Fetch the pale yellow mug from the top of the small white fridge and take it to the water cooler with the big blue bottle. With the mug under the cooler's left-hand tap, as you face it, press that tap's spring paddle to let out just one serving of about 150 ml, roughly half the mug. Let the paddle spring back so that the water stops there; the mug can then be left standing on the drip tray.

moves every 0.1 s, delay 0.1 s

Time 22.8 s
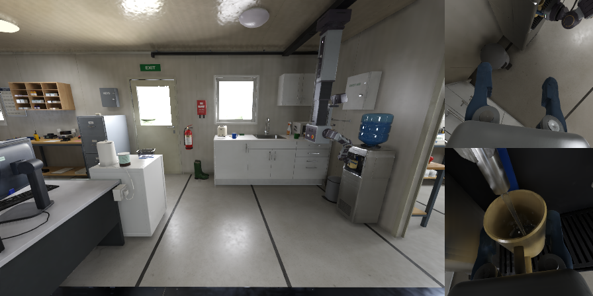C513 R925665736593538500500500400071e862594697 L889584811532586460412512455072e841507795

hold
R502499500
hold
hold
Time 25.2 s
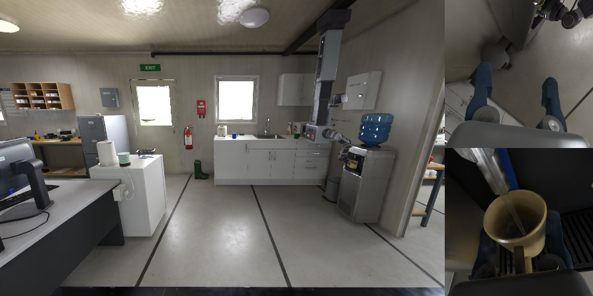C513 R925665736593537500500500400071e862594697 L889584811532586460412512455072e841507795

hold
hold
hold
hold
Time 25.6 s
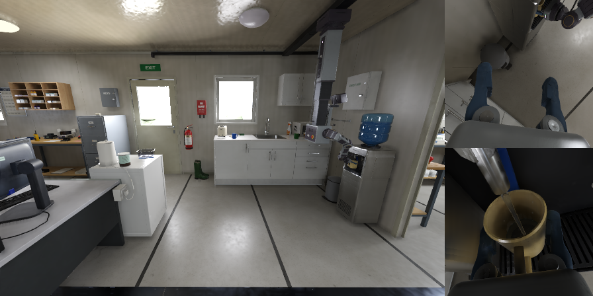C513 R925665736593537500500500400071e862594697 L889584811532586460412512455072e841507795

hold
hold
hold
hold
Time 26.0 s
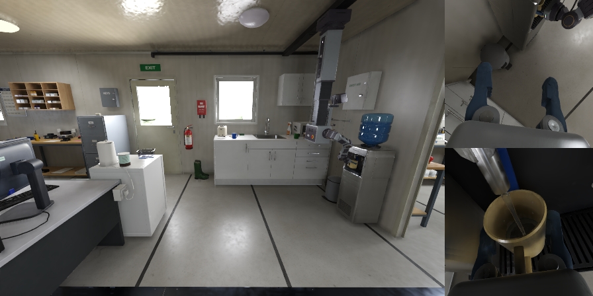C513 R925665736593537500500500400071e862594697 L889584811532586460412512455072e841507795

hold
hold
hold
hold
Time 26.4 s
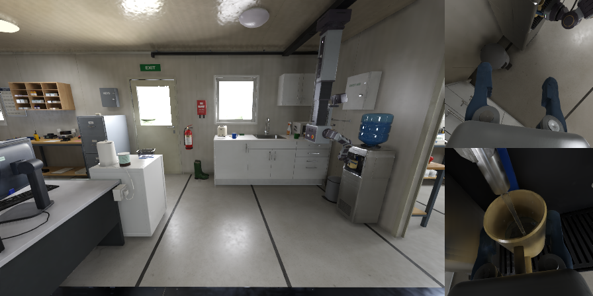C513 R925665736593538500500500400071e862594697 L889584811532586460412512455072e841507795

hold
hold
hold
hold
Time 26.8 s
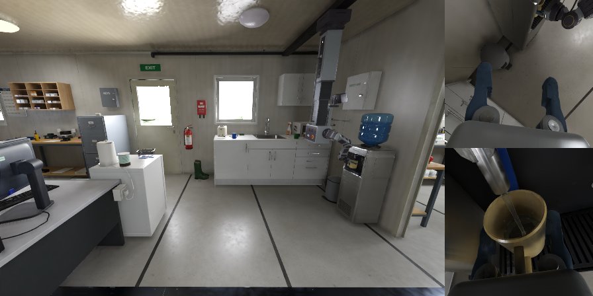C513 R925665736593538500500500400071e862594697 L889584811532586460412512455072e841507795

hold
hold
hold
hold
